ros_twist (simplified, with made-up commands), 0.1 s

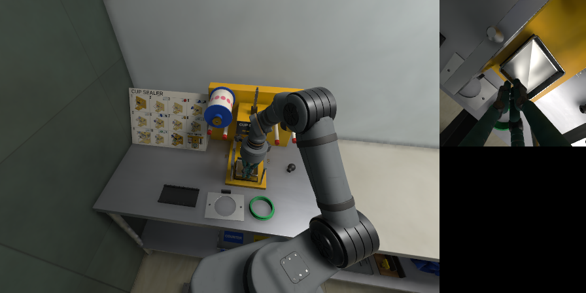R 474 -98 70, 0 7 -100, 92 -39 -3, 8. Base. Head -15 47. Camera 17 148 800, 66 -17 -73, -26 -97 0

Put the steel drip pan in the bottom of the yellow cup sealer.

twist: {linear: {x: 0.003, y: 0.004, z: -0.022}, angular: {x: 0.00, y: 0.00, z: 0.00}}
gripper: {position: 0.000}
cmd_vel: {linear: {x: 0.000, y: 0.000}, angular: {z: 0.00}}
head: {pan: 0.00, tilt: 0.00}
